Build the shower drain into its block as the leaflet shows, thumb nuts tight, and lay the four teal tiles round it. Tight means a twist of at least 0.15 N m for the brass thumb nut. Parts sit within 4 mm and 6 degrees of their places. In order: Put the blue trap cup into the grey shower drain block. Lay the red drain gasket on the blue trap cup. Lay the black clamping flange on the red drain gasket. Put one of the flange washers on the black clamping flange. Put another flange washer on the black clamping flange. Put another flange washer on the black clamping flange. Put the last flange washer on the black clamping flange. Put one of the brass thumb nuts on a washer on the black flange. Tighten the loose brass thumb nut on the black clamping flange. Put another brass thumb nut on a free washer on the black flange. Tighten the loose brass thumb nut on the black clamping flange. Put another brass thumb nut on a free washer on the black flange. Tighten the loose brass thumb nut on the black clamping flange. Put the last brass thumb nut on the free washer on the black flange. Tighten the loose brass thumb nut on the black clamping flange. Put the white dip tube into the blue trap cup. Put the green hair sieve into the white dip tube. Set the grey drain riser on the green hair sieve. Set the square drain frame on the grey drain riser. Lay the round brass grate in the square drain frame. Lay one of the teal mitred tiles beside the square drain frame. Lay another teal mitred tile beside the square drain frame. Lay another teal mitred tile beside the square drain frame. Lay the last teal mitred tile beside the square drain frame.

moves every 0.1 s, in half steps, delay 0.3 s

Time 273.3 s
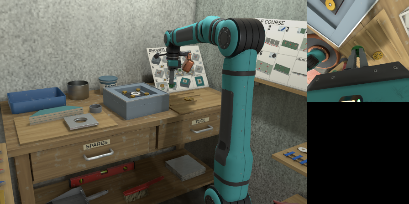C519 R521594595501600500497500600010

R359504470
R371504472
R393506477
R419508482
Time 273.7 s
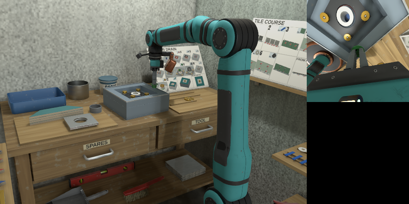C519 R498595591501600500497500600010

R450506489
hold
hold
R498498498
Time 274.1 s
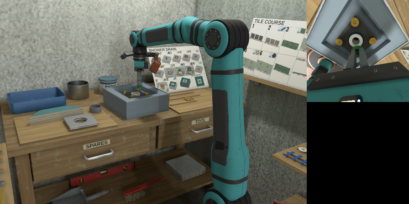C519 R482596587501600500497500600010

hold
hold
R500512498
R500524498
R500530498
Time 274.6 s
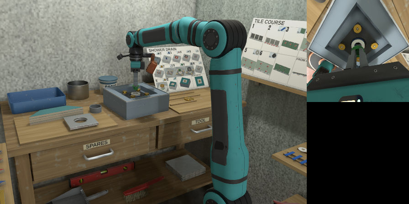C519 R480596587500600500497500600010

R502526500
R502520500
R502516500
R502518498
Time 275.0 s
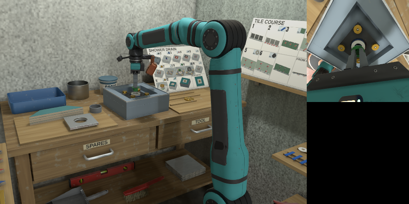C519 R480599587500600500497500600010

R500520498
R502520498
R500518498
R502512498
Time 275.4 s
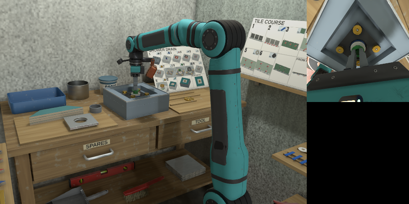C519 R480602587500600500497500600010

hold
hold
hold
hold
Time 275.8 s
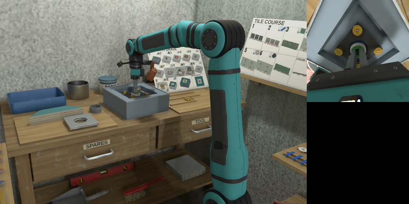C519 R480606587500600500497500600010

hold
hold
R502498500
hold
hold
R502498498502500500515
R502498498502500500509
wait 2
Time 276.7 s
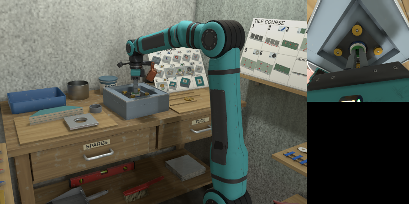C519 R480606587500600500497500600010

R500488498
R498468498500498500500
R482458489500482500500
R457460477500454500500
R430472461500426500540
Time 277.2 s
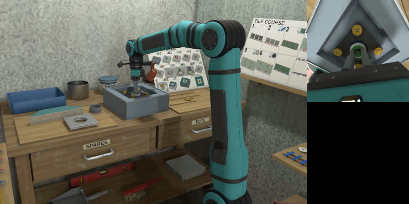C519 R480606587500600501497500600019

R409484450500408500540
R401490446500398500540
R397494445500394500500
R396496444500392500500
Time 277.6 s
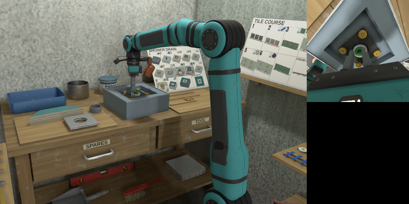C519 R475601584500600501479500598033

R395500444499392502500
R396504444499394501500
R396512444498394501500
R400524444498396501500
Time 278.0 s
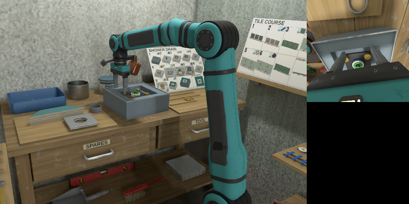C519 R457600575501600501426500567073

R405540449500402500500
R422554457500420500500
R447560471500444502500
R472552483500468502500
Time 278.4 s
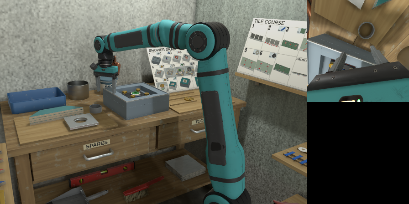C519 R443601568500600500403500523073

R489532491
hold
R500502498
hold
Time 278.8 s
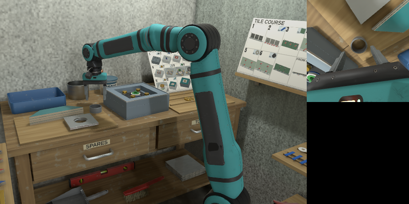C519 R432611562501600500401501485073

hold
hold
hold
hold
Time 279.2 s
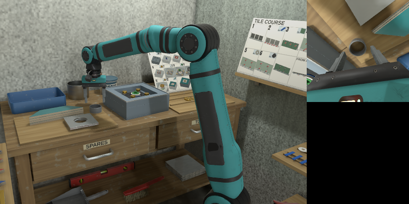C519 R432612562500600501401500484073

R504496501
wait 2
R504504501500494500500
R502512500500488500500
R502522502500484500500
R502530502500484500500
R502532500500488500500
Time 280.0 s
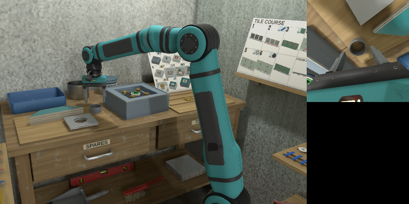C519 R432612562500600500401500483073

R504532501
R502528499
R502524501
hold
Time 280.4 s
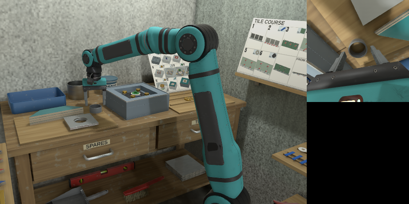C519 R432617563500600500403500475073

hold
R502500499
R502498499499500502475
hold
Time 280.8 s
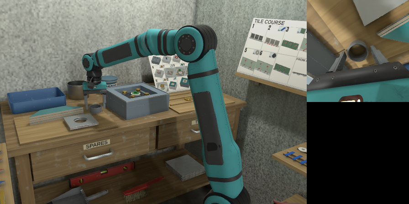C519 R432621563500600500403500474073

hold
R502498499500500500500
R502496499
R502488499
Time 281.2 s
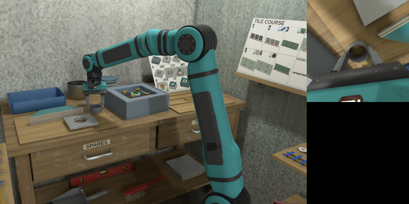C519 R432621563500600500403500474057

R502480501
R502470501
R504468501
R502474499
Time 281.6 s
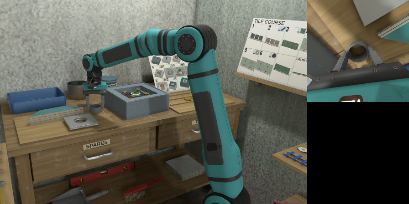C519 R432621562500600500403500474057

hold
hold
hold
hold
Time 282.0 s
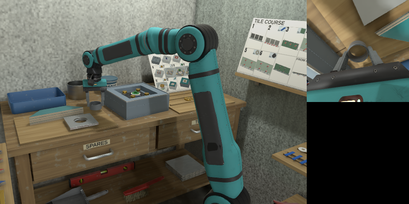C519 R432617562500600500403500474057

R504474501
R510450503
R526422511
R546406520
R573408536
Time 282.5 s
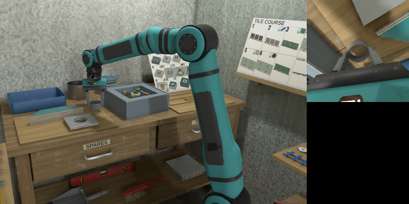C519 R432615563500600500403500474057

R599420549
R619444560
R630464565
R633482568
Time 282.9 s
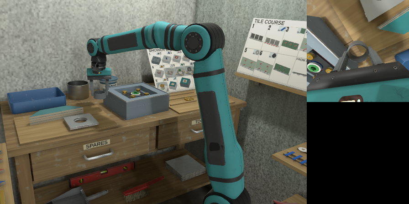C519 R439602566500600500403500474057

R635492569
R630498565
R621500559
R601504549
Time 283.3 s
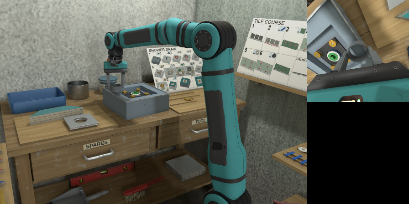C519 R461597578499600500403499474057

R577506537
R548506523
hold
hold
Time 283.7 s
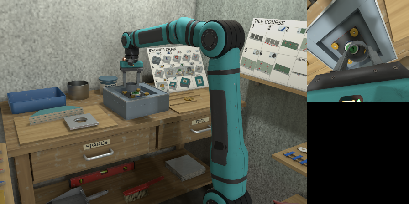C519 R477597586499600500403499474057

hold
hold
hold
hold
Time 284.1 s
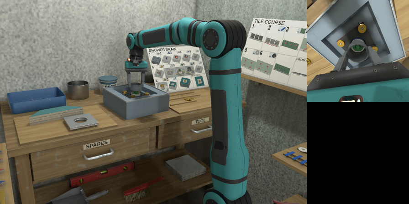C519 R480598588500600500403500474057

R501498498
hold
R499498498
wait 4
R503510497
R503522497
R501528496
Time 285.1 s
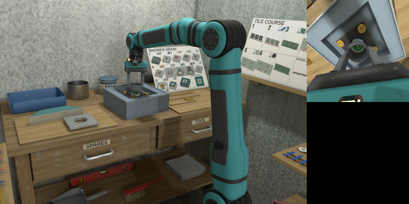C519 R480598587500600500403500474057

R501524496
R501520498
R501516498
R501514498
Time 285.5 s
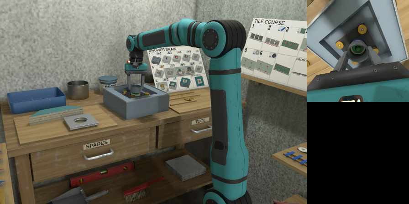C519 R480601587500600500403500474057

R501512498
R501510498
R500508500
R502504501
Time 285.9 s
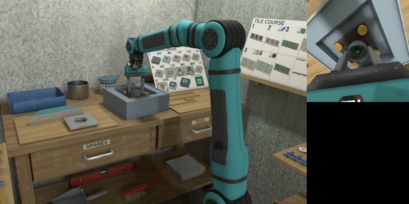C519 R480605587500600500403500474057

R502502501
R504500501
R502500501
R502502501
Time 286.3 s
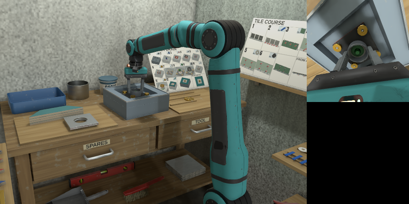C519 R480606587500600500403500474057

R501506498
R501508498
R501508498
R502506499
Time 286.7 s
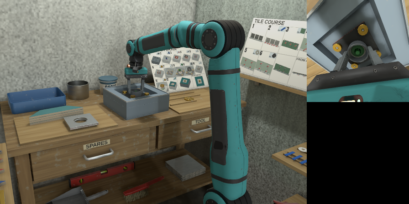C519 R480607587500600500403500474057

hold
hold
hold
R501498498500500500514
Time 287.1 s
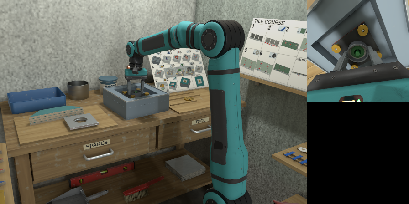C519 R480608587500600500403500474057

R501498498500500500510
hold
hold
R502488499
R502468499
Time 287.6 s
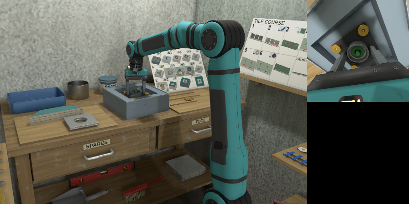C519 R480608587500600500403500474067

R491454485500498500500
R472450464500494500500
R449458437500492500500
R429472412500488500500
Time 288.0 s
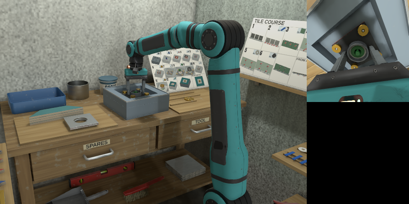C519 R480606587500600500403500474067

R417482397500486500478
R410490389500484500500
R409494386499484502500
R407496385499484502500
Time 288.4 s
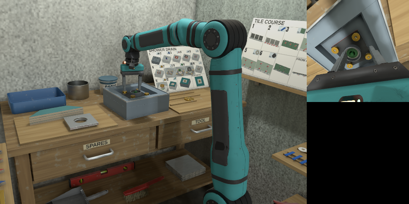C519 R472600578500600500405500470067

R409498385499484502500
R408500386499484502500
R408506385500484500500
R408510387497484501500
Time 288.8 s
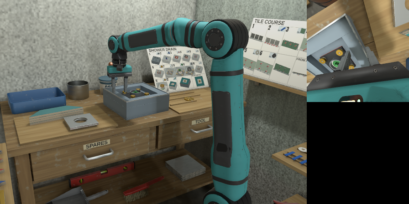C519 R458599561500600501408500462045

R413520390497486501500
R419532399497486501500
R435542418499490502500
R455548441499492502500
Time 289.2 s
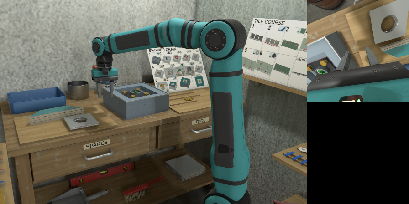C519 R444600543500600501411501454045

R476540465
R489526484
hold
R499504497500500500500
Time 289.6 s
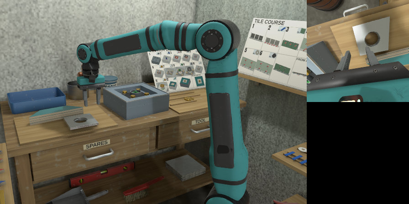C519 R434606532500600500414501449045

hold
R503498499
hold
hold
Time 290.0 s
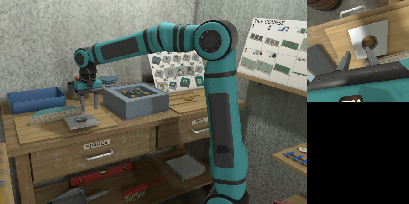C519 R432610530500600500414500449045

hold
R504496500
hold
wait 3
R503516499
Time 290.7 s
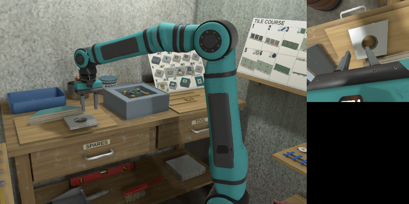C519 R433610530500600500414500449045

R503534502
R503552502
R503558502
R503550499
R504538498
